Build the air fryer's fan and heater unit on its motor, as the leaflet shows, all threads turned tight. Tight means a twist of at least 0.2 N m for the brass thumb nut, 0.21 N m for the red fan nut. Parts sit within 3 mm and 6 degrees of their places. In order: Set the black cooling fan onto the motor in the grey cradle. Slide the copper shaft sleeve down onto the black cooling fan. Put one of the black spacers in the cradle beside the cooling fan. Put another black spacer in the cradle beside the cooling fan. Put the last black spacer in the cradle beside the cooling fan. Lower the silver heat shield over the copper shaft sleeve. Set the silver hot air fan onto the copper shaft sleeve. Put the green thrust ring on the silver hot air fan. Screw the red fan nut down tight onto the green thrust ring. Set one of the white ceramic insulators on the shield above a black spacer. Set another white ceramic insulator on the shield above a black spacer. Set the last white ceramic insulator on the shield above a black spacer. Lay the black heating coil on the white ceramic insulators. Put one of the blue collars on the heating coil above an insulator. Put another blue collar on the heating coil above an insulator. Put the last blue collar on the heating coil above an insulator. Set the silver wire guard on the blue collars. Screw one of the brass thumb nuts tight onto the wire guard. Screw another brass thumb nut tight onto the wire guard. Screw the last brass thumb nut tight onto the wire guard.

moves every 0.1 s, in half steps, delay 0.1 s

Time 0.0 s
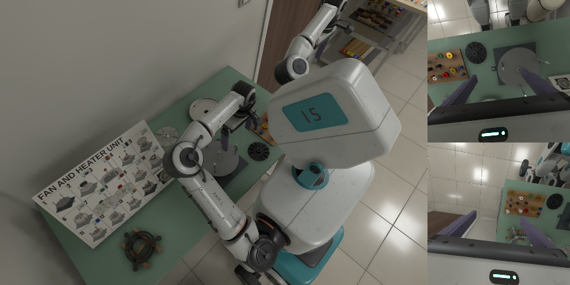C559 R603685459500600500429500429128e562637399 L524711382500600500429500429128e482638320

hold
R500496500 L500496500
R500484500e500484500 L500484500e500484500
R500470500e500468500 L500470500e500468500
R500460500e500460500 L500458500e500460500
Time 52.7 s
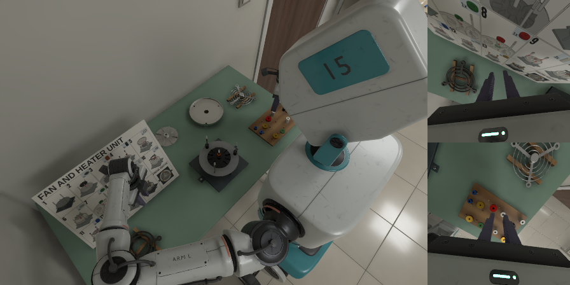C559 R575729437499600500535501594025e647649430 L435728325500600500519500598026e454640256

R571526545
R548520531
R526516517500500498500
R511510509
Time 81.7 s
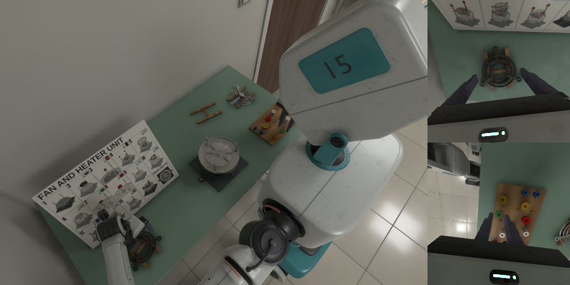C559 R583738414500600500430500571033e655651425 L433738286500600500558500582125e470650223

hold
L500500500
R500508500
R500522500
R500530500500498500500
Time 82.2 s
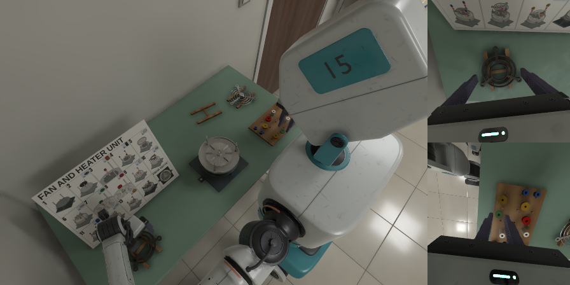C559 R583740414500600500430500571033e655652426 L433738286500600500558500581125e470650223

R500530500
R500524500
R500514500
R500506500
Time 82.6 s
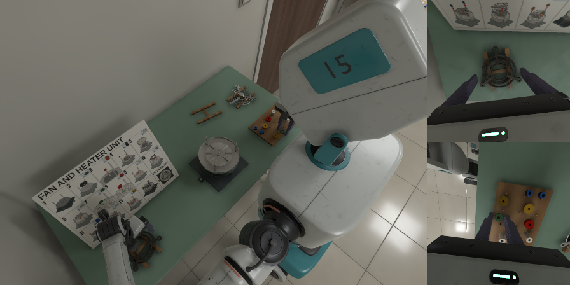C559 R583745414500600500429500570033e653653426 L433738286500600500558500581125e470650223

hold
hold
R500498500500500500467
hold
R500500500
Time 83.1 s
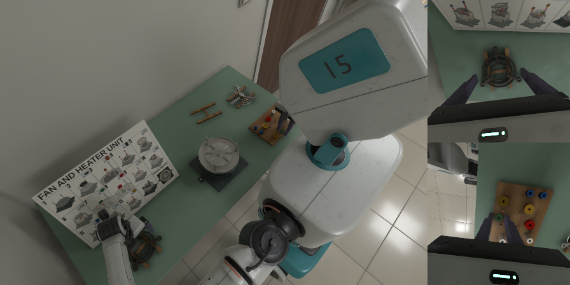C559 R583746414500600500429500570033e653653426 L433738286500600500558500581125e470650223

hold
hold
hold
R498488500
R492472497
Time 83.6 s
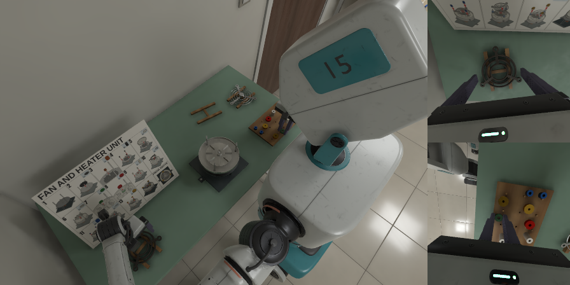C559 R583745414500600500429500570022e653653426 L433738286500600500558500581125e470650223

R466458487e470486519
R437448479
R416446471
R406448464
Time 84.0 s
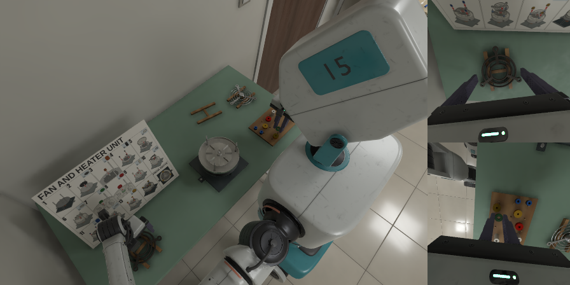C559 R574735411500600500429500570022e646651430 L433738286500600500558500581125e470651223

R401448462
R403446458
R405446456
R407446454
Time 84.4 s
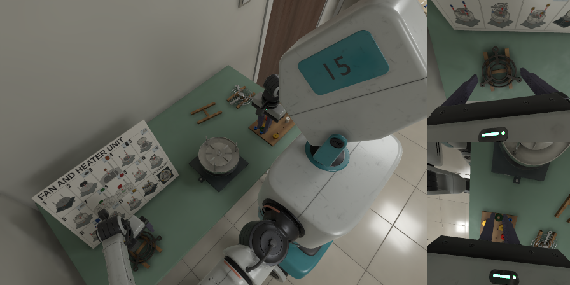C559 R549722400501600500429500570022e614645437 L433738286500600500558500581125e470651223

R406446452e390466488
R408448449
R410450445
R409456441
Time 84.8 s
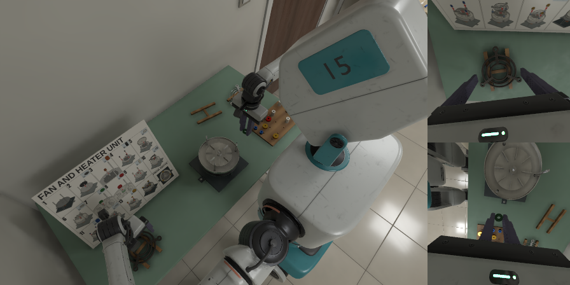C559 R529710389501600500429501570022e590638432 L433738286500600500558500581125e470650223

R411478439
R415502439
R430524447
R449538459
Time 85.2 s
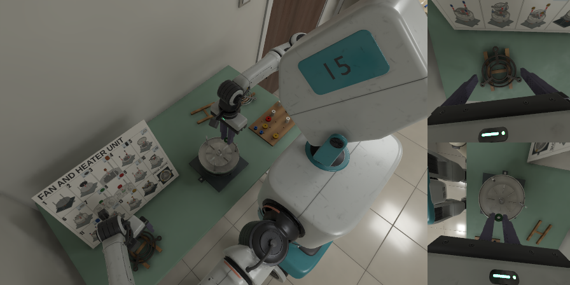C559 R512708377501600500429501570022e573637424 L433738286500600500558500581125e470650223

R471536477
R487526489
R496514496
R498508500
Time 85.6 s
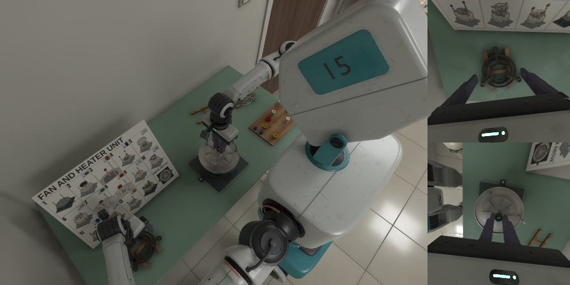C559 R507715372500600500429500570022e565641419 L433738286500600500558500581125e470650223

hold
hold
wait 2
R502502500
R502504500500502500500
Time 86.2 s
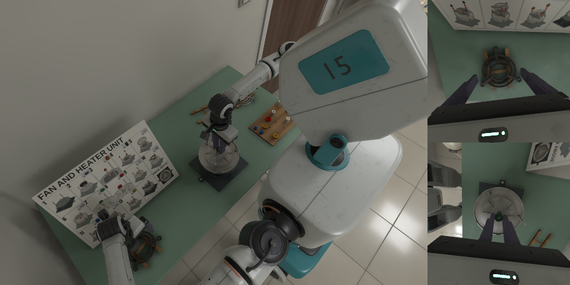C559 R506715372500600500429500570022e565642419 L433738286500600500558500581125e470650223

R500506500
R500510500
R500512500
R500510500
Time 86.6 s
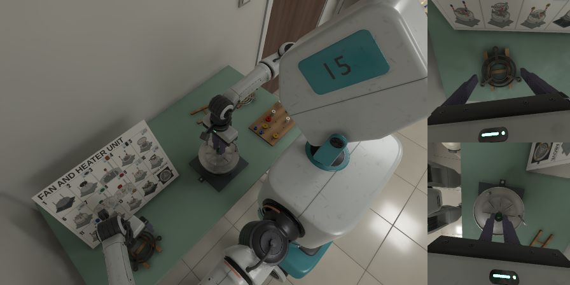C559 R507717372500600500430500571022e565642419 L433738286500600500558500581125e470650223

R500510500
R500510500
R500510500
R500510500500500500510
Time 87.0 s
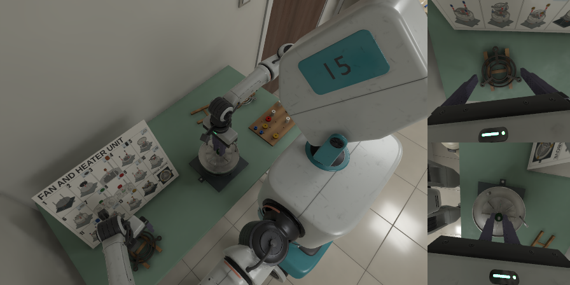C559 R507720372500600500430500571022e565644419 L433738286500600500558500581125e470650223

R500506500500500500507
hold
hold
hold
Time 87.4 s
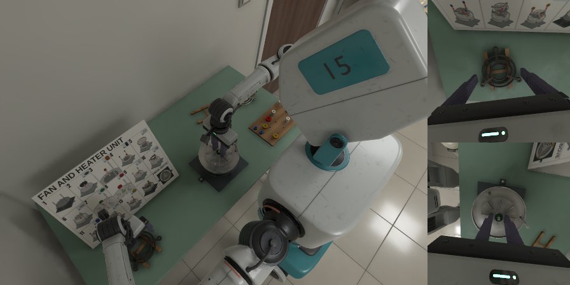C559 R507721372500600500430500571031e565644419 L433738286500600500558500581125e470650223

hold
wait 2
R500488500
R502472502500500500507e502480500
R511454511500498500500e513468507
